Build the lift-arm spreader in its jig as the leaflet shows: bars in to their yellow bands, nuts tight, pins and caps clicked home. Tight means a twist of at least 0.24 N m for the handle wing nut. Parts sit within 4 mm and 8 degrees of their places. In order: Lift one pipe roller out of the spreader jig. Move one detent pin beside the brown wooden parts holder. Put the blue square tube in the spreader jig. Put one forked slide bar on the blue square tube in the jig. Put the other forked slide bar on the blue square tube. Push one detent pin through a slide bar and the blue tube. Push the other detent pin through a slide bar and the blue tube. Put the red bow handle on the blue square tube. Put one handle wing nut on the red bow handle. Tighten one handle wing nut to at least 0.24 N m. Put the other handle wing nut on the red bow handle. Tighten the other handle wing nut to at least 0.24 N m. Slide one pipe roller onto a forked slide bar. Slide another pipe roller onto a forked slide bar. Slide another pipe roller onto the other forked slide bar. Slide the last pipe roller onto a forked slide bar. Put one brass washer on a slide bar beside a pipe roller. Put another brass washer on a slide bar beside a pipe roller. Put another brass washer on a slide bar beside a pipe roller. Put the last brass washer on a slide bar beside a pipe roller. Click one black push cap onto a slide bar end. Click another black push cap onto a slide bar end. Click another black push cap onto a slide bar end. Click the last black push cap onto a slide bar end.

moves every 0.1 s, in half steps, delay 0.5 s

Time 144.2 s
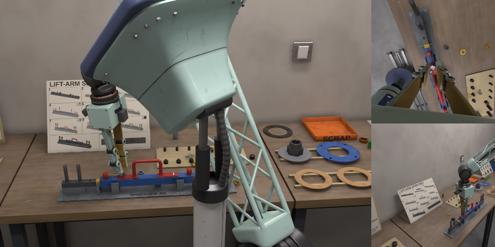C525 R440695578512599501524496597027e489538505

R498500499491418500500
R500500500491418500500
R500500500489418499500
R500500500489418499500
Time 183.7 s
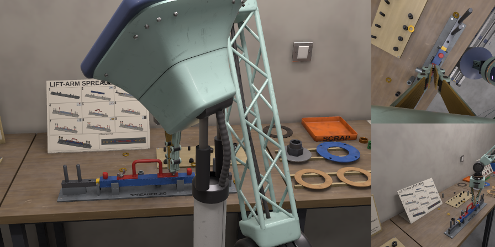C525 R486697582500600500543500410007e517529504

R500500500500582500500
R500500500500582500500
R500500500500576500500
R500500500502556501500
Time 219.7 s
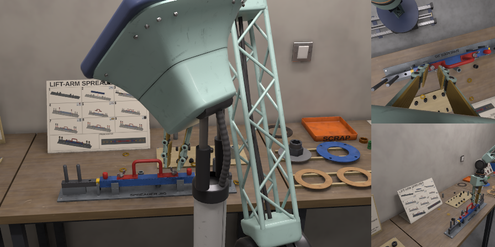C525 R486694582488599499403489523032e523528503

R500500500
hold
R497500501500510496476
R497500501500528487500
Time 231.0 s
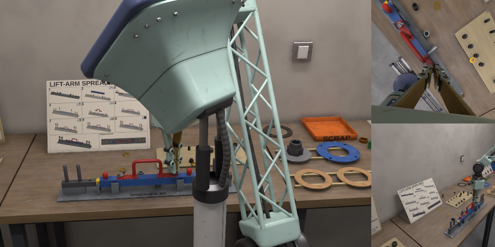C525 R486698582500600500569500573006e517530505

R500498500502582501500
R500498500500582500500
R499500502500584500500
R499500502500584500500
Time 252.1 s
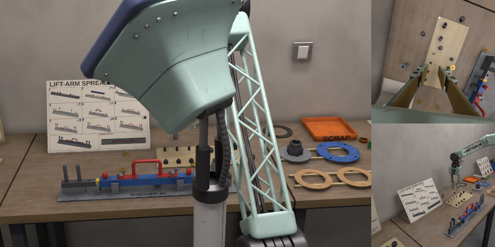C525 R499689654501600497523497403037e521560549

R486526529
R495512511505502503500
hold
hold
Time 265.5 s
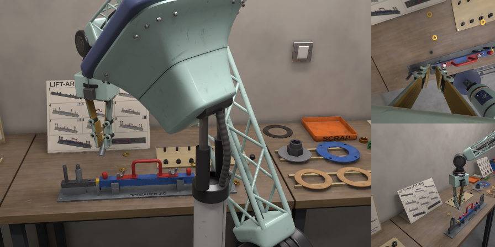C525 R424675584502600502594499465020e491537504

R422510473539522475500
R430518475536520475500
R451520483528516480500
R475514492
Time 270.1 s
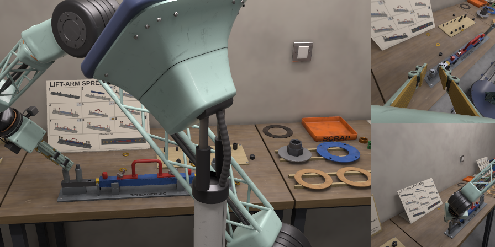C525 R393685573540579547576500435044e447554487

R562556564465500530500
R562558566465500530500
R564556565467500531500
R562556564466502533500
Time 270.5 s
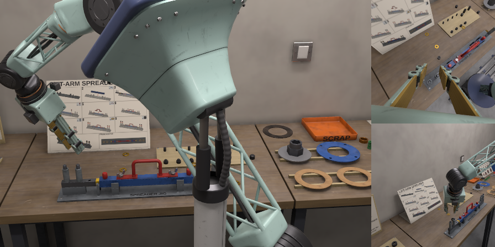C525 R403677583528591531576499435044e464546495

R562560564465502532500
R563564566465500532500
R558566559468500529500
R547560545475500524500
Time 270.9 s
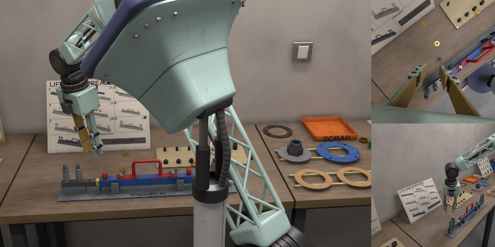C525 R416688596508599508576499435044e477547512

R527546527484502514500
R513524511
hold
hold
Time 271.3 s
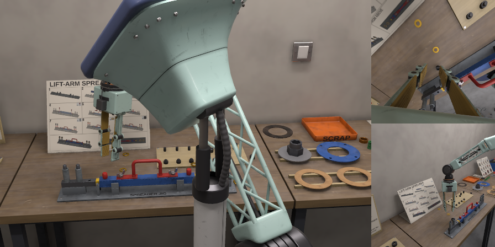C525 R428700609487598483576499435044e489557535

hold
hold
hold
hold
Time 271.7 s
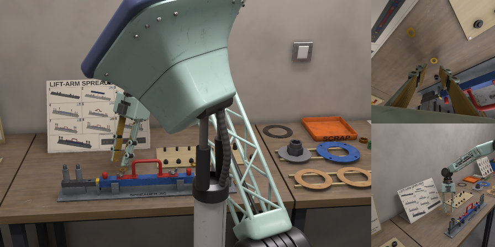C525 R435710616476592471576499435044e495568549

R498518499
R496534498
R496540500
R500530500502498501500
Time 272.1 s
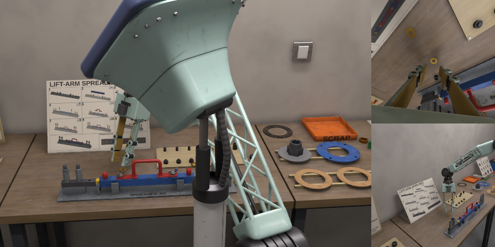C525 R435709616476593472576500435044e495567549

R502518501
hold
hold
R500504500500500500490
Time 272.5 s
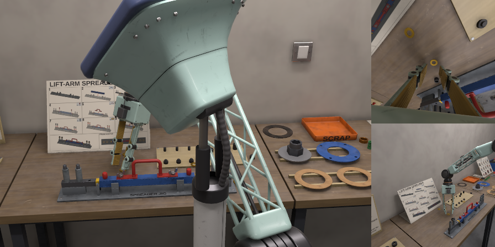C525 R435714615476593471576499435044e495569550

R500504500500500500490
R500504500500500500490
R500504500500500500460
hold
hold
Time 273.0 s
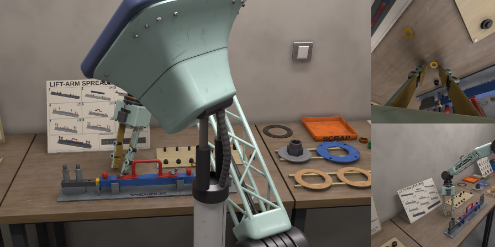C525 R435717615476593472576500435044e494570551

hold
hold
R495484496
R490452488
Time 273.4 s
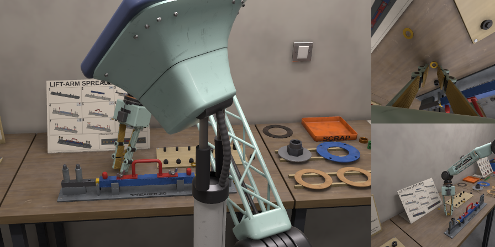C525 R435717616476593472576500435027e494570551

R476422473500496500500
R454412453500490500500
R434420434498486499500
R421432424498484499500
R417442419497482501500
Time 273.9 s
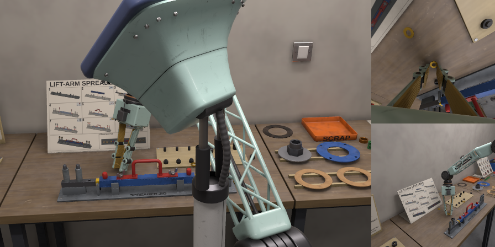C525 R434715615476593472576500435025e494570550

R415446419497482501500
R417448419496482500500
R417450419495484502500
R428466429496486503500
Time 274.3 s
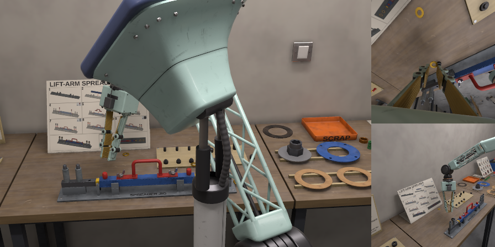C525 R424697605478593471580501440025e491561540

R443486443496488503500
R464498465
R483502485496498503500
hold
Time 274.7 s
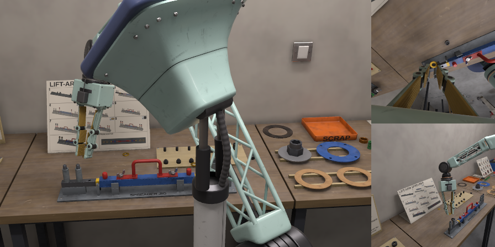C525 R406686588483593469587500451025e482555528

hold
R502502501
hold
hold
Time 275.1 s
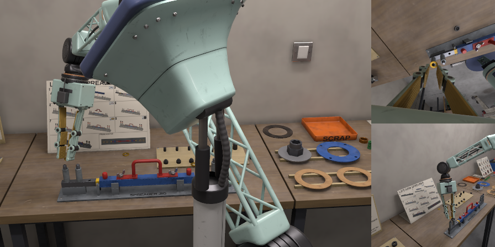C525 R395683577485593467591500458025e476554522

hold
hold
hold
R493508488
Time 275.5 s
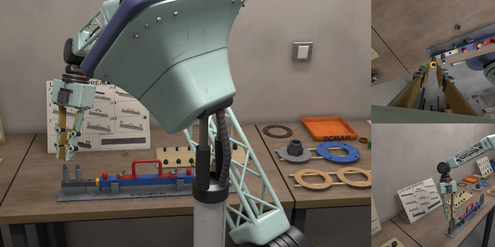C525 R395683577484593466591500457025e476555522

R487516476
R489520477501500498500
R495520487
R497522496
R500524500
R500514500
R500504500
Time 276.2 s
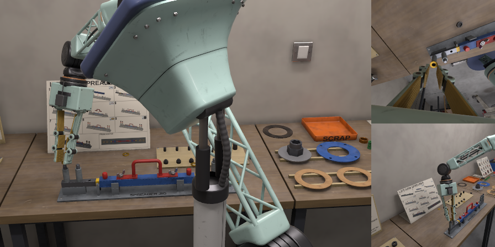C525 R394685574484593466591500458025e475555521

hold
hold
R500500500
hold
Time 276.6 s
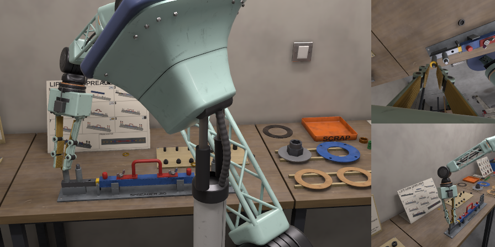C525 R393689573485593466591500458025e473556522

hold
hold
R499500502500500500514
hold
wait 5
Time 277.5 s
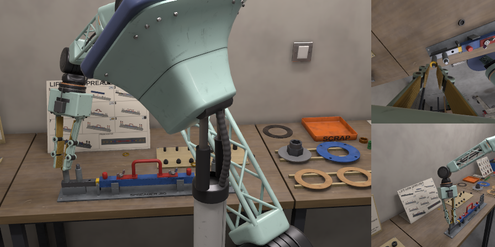C525 R393689574484593466591500458025e473556522

hold
R515472505500498500504
R534446512500496500500
R568448529500490500500
R594476544498486499500
R611502552498486499500
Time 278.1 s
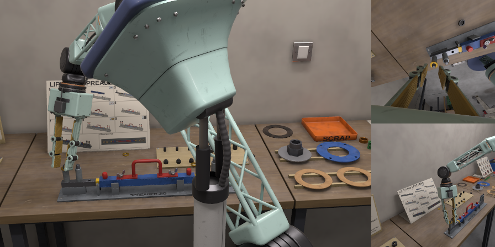C525 R393689574484593466591500458040e473556522

R616512550498486499500
R614520549499484497500
R615524552499484497500
R613524551500484496500
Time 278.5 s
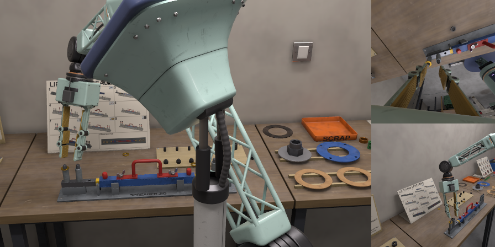C525 R403681578486593467592500462044e479552521

R615524552500484496500
R613524551500484496500
R616524550502484496500
R613524551502484496500
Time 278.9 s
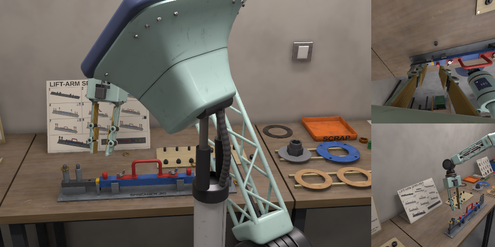C525 R427684588488593464596501472044e489551527

R613522551502482496500
R613524551500482496500
R614524549500484496500
R613526551503484495500
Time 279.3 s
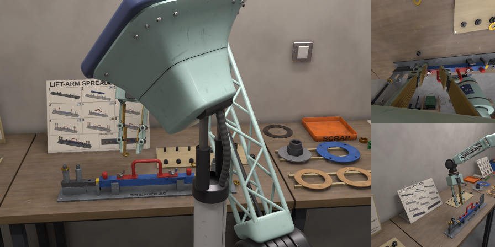C525 R451688598492592463598501482044e499553534

R610526549502484496500
R602534545502486496500
R593546543502488496500
R567552531503490495500
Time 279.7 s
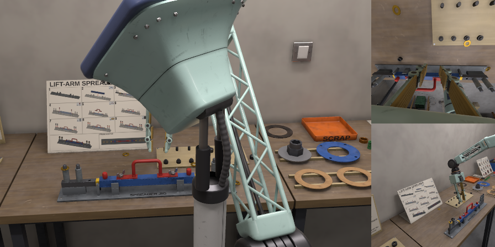C525 R475693608496592462600502493044e509556542

R543554521503492495500
R518538509
hold
hold
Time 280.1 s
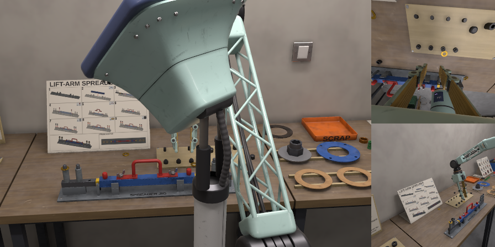C525 R497699618500592462600502503044e518561550

R500500500
hold
hold
hold
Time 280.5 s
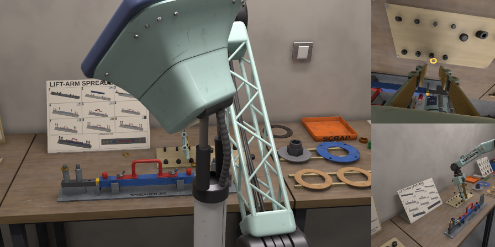C525 R505708622502592462600500507044e522566556

hold
R498516499
R498532499499500502500
R498540499
R500532500
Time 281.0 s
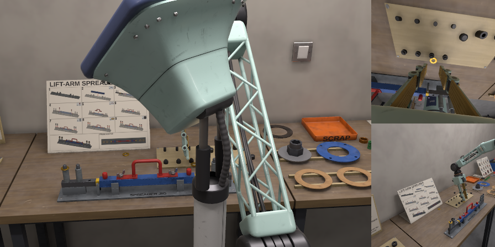C525 R505708622503593463600499507044e521566555

R498516499502500501500
R500506500
hold
hold
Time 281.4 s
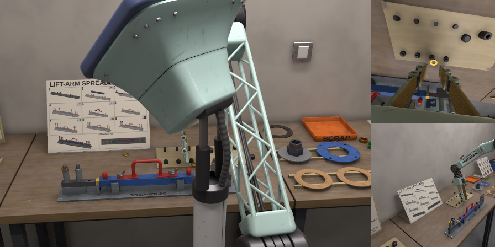C525 R505712622503593462600500507044e521567557

R500504500500500500490
R500504500500500500490
R500504500500500500490
hold
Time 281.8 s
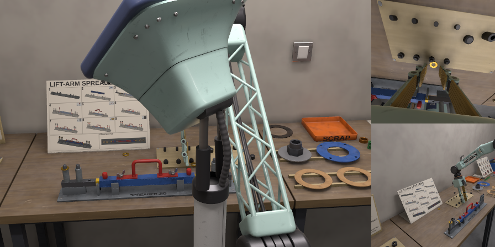C525 R505715621503593463600500507044e521569558

R500504500500500500464
hold
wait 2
R503484495500498500500
R507450490500496500500
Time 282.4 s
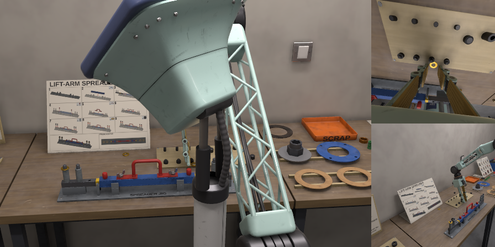C525 R505715622503593463600500507034e521569558

R519416474500488500500
R539406452500478500500
R557414430498468499500
R567424417496460498500
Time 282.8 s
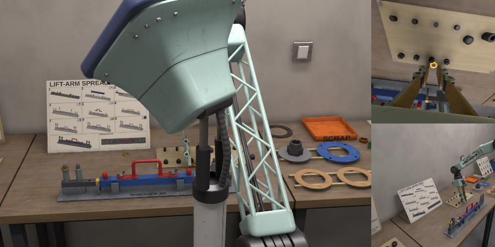C525 R505715622503593463600500508026e521569558

R569432413496458498500
R570436412495458496500
R563450422495462496500
R549474440495470496500
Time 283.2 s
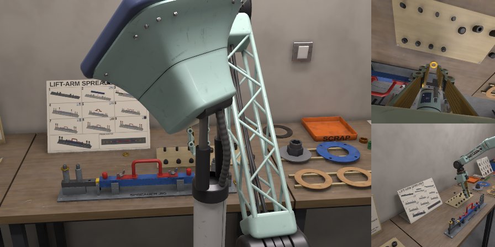C525 R510699614506593465598501519025e523558548

R532494462495480496500
R513502482
R502502496
hold
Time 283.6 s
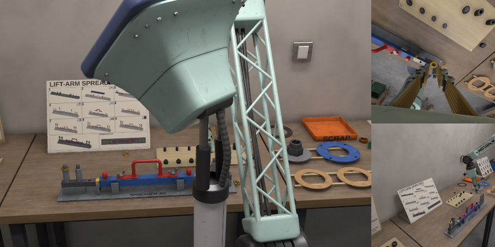C525 R525685596516594469588501547025e528541528

hold
hold
hold
hold
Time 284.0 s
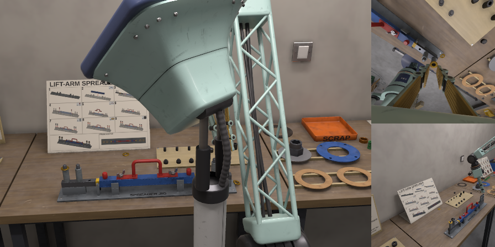C525 R530683589521593470582500557025e530535519

R509506486
R517514475498500499500
R516520477
R509522486
R504522495
R502522501
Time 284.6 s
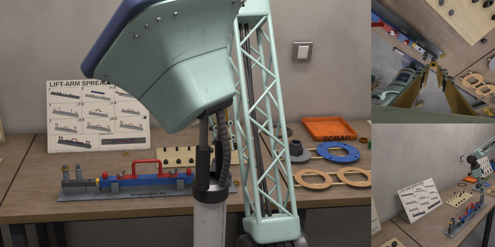C525 R530683589521593469582500557025e529536520

R500514500
hold
hold
hold
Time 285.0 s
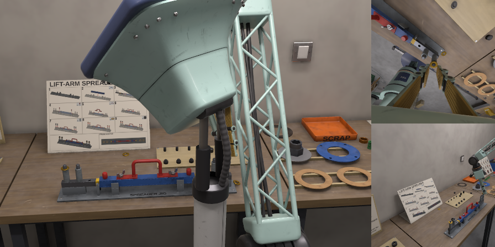C525 R533687585521593469582500557025e530536520

R500502500499500502514
hold
R500502500500500500500
hold
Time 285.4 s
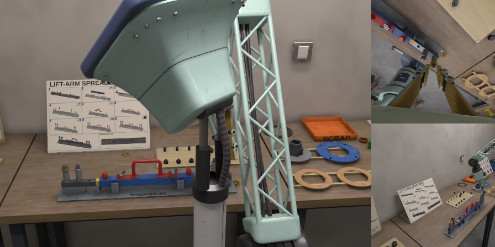C525 R533689585522592469582500557025e530537521

hold
hold
R504466502502496501504
R506438505502486501500
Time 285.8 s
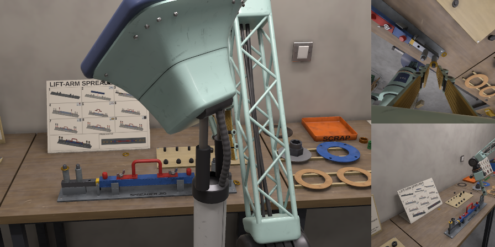C525 R533689585521593469582501557031e530536521

R516440508506462505500
R525472517509438509500
R533494518508426511500
R532508520509424513500
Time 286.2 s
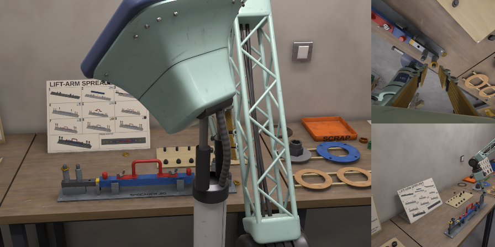C525 R533690585521593469582500557040e530537521

R532520522506424514500
R531526518506428514500
R525548517505440512500
R520570510505454509500
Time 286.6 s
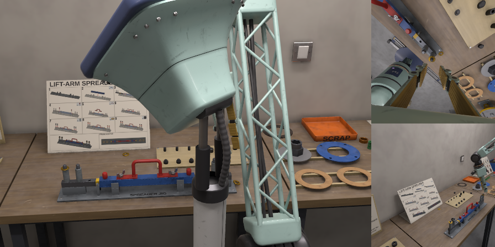C525 R536680587524595478565501576044e532531511

R509586509502474505500
R504588502
R500580500
R498568499504500500500
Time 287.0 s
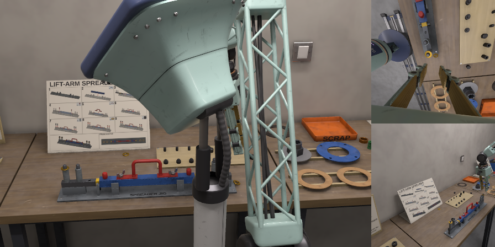C525 R543683591522598495516502599044e536527504

R498542499
R499516497
hold
R500500500
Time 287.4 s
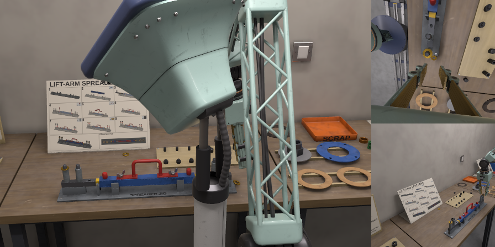C525 R546700593518598499494502600044e538531512

hold
hold
hold
hold
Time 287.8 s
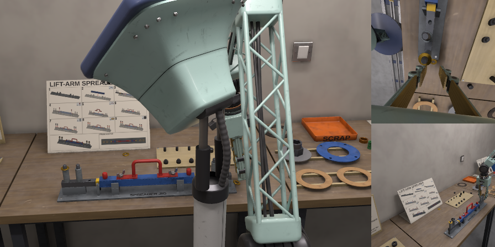C525 R546709592518598501494500600044e537534518

R496516498
R495532497
R496540498497500501500
R499530497
R500516500
hold
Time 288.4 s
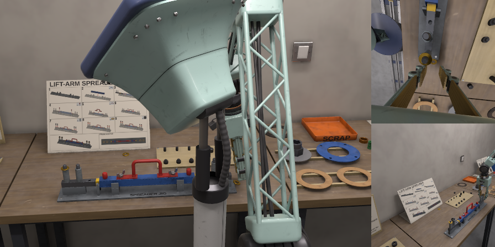C525 R546709592518598501494500600044e537534518

hold
hold
R500500500500500500460
R500500500500500500460
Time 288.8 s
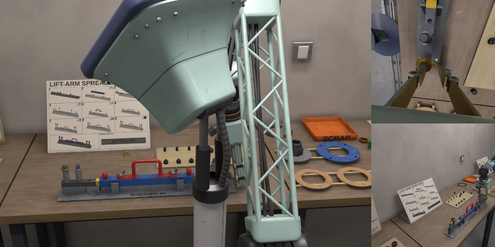C525 R545716592517598500494501600044e536537523

R500500500500500500460
R500500500500500500464
hold
hold
R500496500
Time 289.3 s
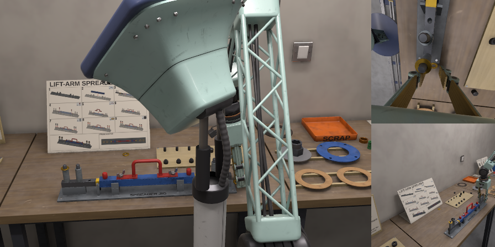C525 R545717592517599500494501600044e536537523

R500470500
R500440500
R500410500
R500396500
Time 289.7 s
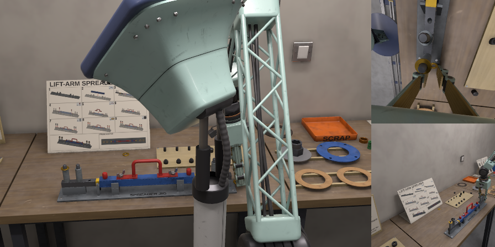C525 R545717592517599500494501600026e536537523

R500386500
R496388498499500497500
R478406491499500488500
R457428483500500478500
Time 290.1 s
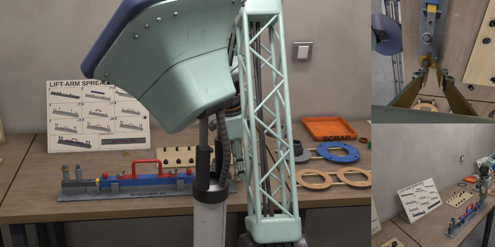C525 R545708592517599501494500600026e537535519

R441466480501498467500
R435498477500498464500
R439520479500498469500
R452530483500498478500
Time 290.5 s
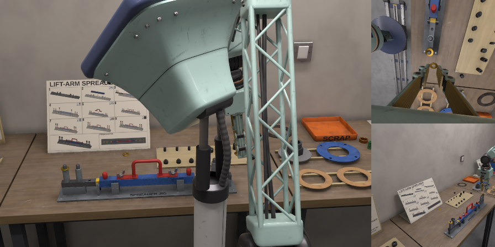C525 R544685592518598502493499600026e538526502

R469530490500498487500
R487518496
hold
hold
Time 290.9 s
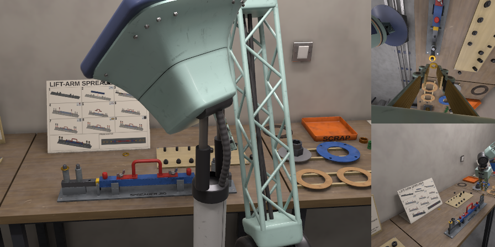C525 R532679587538592503492500600026e528525497

hold
hold
hold
hold
